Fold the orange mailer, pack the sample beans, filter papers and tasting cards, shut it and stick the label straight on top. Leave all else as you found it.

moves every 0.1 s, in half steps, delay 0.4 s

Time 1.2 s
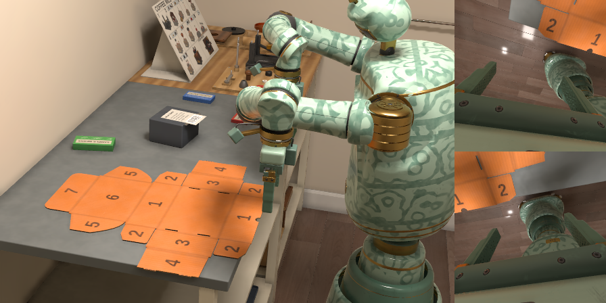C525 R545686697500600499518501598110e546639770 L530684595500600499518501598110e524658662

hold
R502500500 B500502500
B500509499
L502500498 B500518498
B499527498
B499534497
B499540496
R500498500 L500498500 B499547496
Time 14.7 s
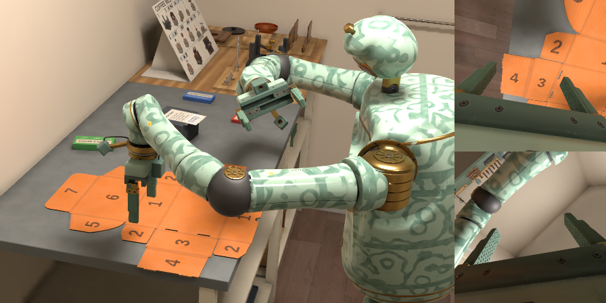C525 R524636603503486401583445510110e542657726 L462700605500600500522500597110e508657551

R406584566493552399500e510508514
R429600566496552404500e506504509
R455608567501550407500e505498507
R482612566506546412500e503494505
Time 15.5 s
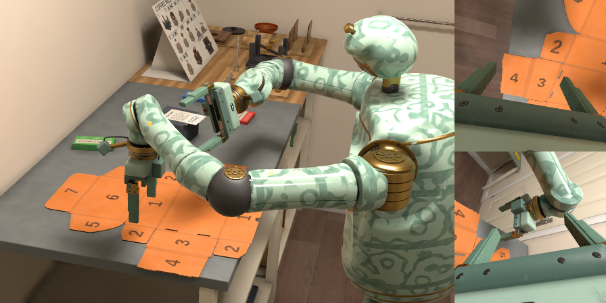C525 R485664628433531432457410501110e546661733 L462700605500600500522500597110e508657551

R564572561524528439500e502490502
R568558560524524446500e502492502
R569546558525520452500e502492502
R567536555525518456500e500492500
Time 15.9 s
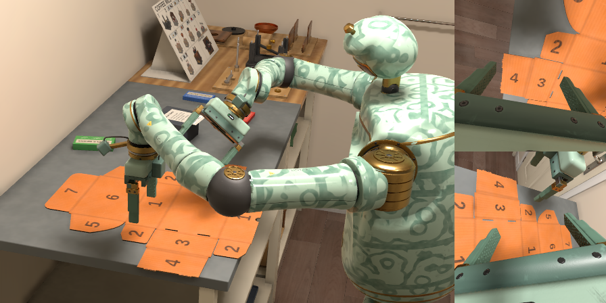C525 R493685641446571454418444511110e547659734 L462700605500600500522500597110e508657551

R564526551523514462500e500492500
R559518546523510466500e500492500
R551510542522508472500e500494500
R544506537519506477500e500494500
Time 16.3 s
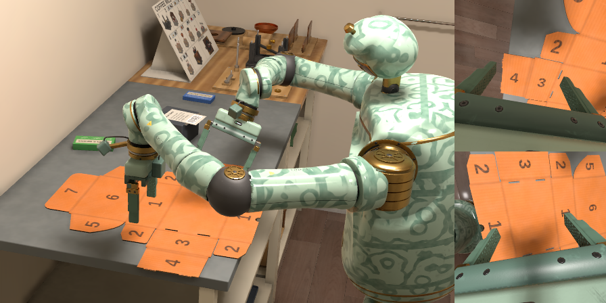C525 R507696654470592475405474518110e548658735 L462700605500600500522500597110e508657551

R537504531516504481500e500496500
R532500526515502485500e498496498
R525498519512500488500e498496498
R518498514508500489500e498496498
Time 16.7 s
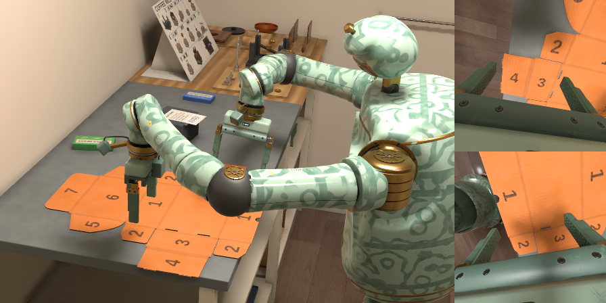C525 R518699663489599490403491522110e548657735 L462700605500600500522500597110e508657551

R512498510505500493500e500498500
R507500505
hold
hold
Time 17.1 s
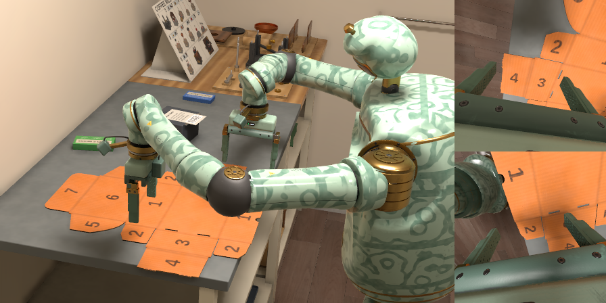C525 R523699667499600499402499522110e548657735 L462700605500600500522500597110e508657551

R481510492500500500474 L496508501500500500460
R456522486 L491520502500500502460
R433532477 L487532502500500502460
R422538473 L487536504500500500460
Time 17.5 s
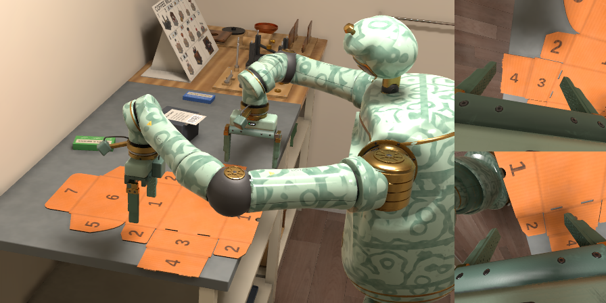C525 R524699668500600500402500522110e548657735 L462700605500600500522500597110e508657551

R416542470502500500500 L485538503500500500460
R416542470e473544438 L485536505500500500462
R428536474 L487532504
R444528481 L491524502
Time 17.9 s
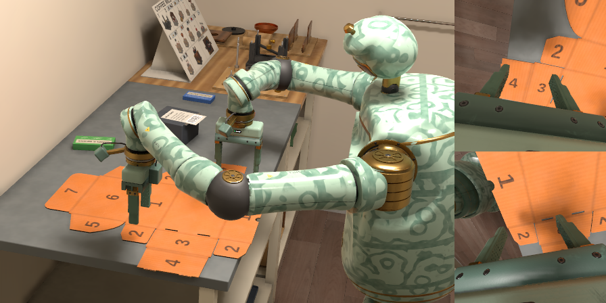C525 R509707663501600500402501522084e543663728 L460707606500600500522500598029e508661553

R469514490 L496512501
R491504496
hold
R500498500
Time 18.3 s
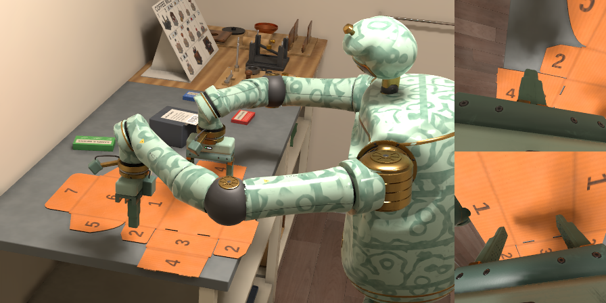C525 R496713658502600501402501522084e538670716 L457713607500600500522500598000e507665555

R500502500 L502504500
R502522500 L504524501
R506546501 L508548501
R506554501 L508560501
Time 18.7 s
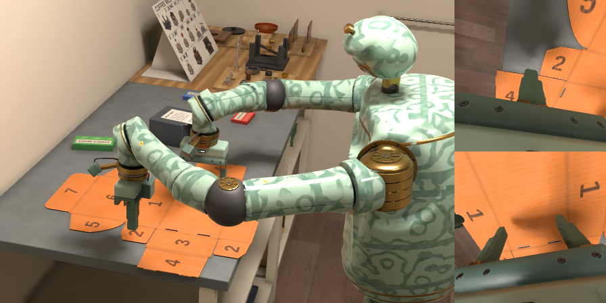C525 R495714658501600501402500522084e538670715 L457714607500600500522500597000e507666556

R506550501 L506556501
R504536501 L504540503
R502524500 L502526500
R502520500
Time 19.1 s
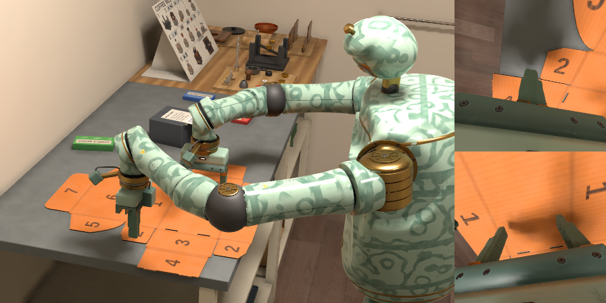C525 R495722658501600501402500522084e539676715 L458723607500600499522500598000e508670555

L500514500
hold
L500514500500500500500
hold
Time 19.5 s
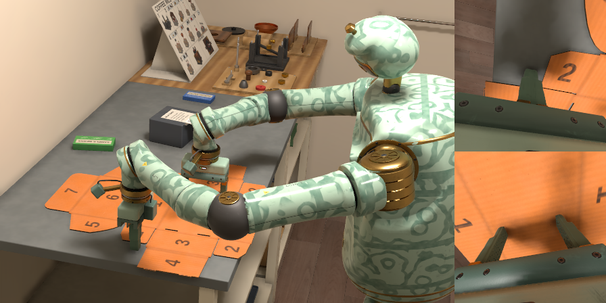C525 R495725658500600500402500522084e540678715 L458727607499600500522500597000e508673556

hold
L505508517
R502522500 L508502532
L508500534
hold
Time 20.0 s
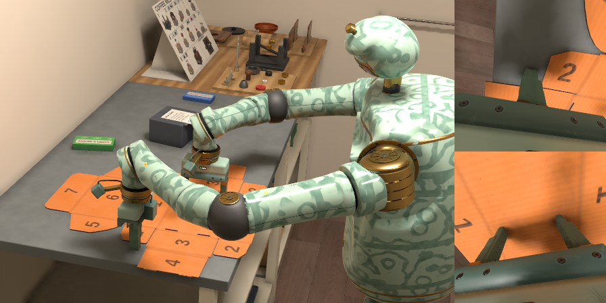C525 R495725658500600500402500522084e540679715 L458727607499600500522500597000e508673555

L500496508
L500492508
L500488508
L500486508504500499500
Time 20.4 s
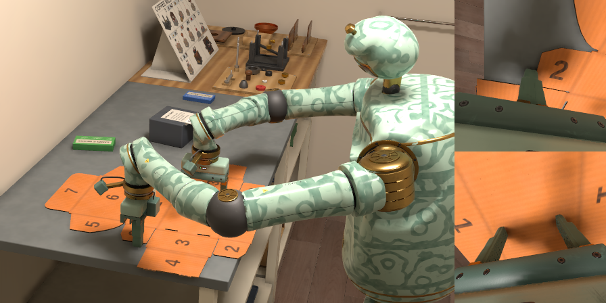C525 R495725658500600500402500522084e540679715 L459727610499600499522501598000e508673558

L502480513517500495500
L501474514532500492500
L503472519540500491500
L504472521542500492500
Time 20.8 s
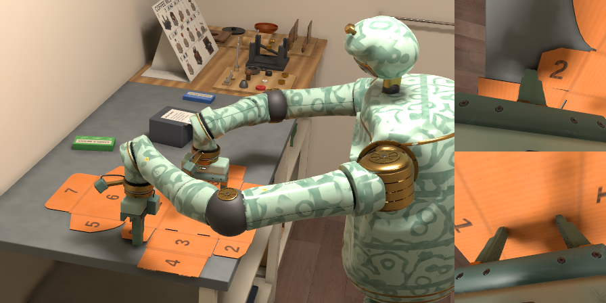C525 R495725658500600500402500522084e540678715 L459725611499600499522501598000e508672558

L507474528540500491500
L508476534534502490500
L510480543526502493500
L508484546513500496500
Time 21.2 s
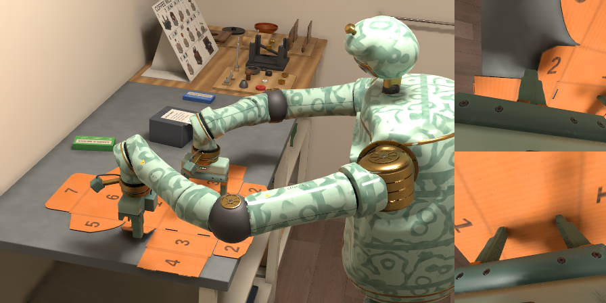C525 R495725658500600500403500522084e540678715 L459720613504597524521476595000e510674551

L510486555
L512488565
L517504581
L518524587
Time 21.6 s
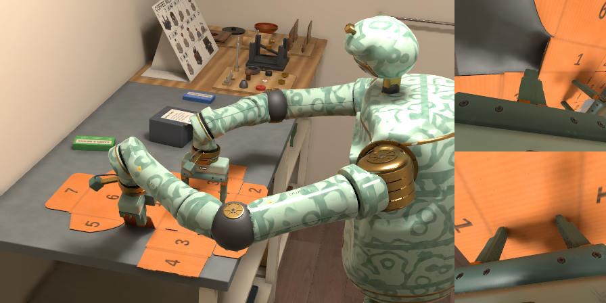C525 R495725658500600500403500522084e540679715 L461715620509591541520458589000e510675551

L515546570
L510556547
L504546521
L500528508
